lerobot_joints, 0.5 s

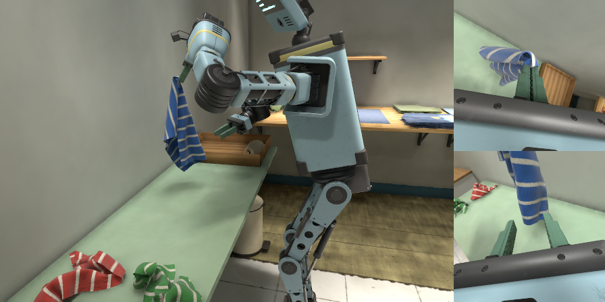R joints 77 16 -98 130 -8 -73 79, 352 116 195, 66 67 -34, 70 -71 -3, 45. L joints 108 59 -55 126 84 -94 82, 445 237 430, 60 -19 -78, 17 -92 36, 2. Torso joints 485. Base. Camera -32 1307 548, 27 -91 -32, -96 -28 -3
{"right_j1.pos": 77.2, "right_j2.pos": 15.7, "right_j3.pos": -97.8, "right_j4.pos": 130.0, "right_j5.pos": -7.7, "right_j6.pos": -72.6, "right_j7.pos": 78.8, "right_grip.pos": 41, "left_j1.pos": 108.2, "left_j2.pos": 58.7, "left_j3.pos": -55.0, "left_j4.pos": 125.9, "left_j5.pos": 84.1, "left_j6.pos": -93.9, "left_j7.pos": 81.9, "left_grip.pos": 1, "t1.pos": 485.1, "forward.pos": 0.0, "left.pos": 0.0, "turn_left.pos": 0.0}

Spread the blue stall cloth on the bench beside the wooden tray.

{"right_j1.pos": 77.2, "right_j2.pos": 15.7, "right_j3.pos": -97.8, "right_j4.pos": 130.0, "right_j5.pos": -7.7, "right_j6.pos": -72.7, "right_j7.pos": 78.8, "right_grip.pos": 41, "left_j1.pos": 106.6, "left_j2.pos": 61.2, "left_j3.pos": -53.9, "left_j4.pos": 124.9, "left_j5.pos": 86.5, "left_j6.pos": -89.8, "left_j7.pos": 57.8, "left_grip.pos": 0, "t1.pos": 485.0, "forward.pos": 0.0, "left.pos": 0.1, "turn_left.pos": 0.0}
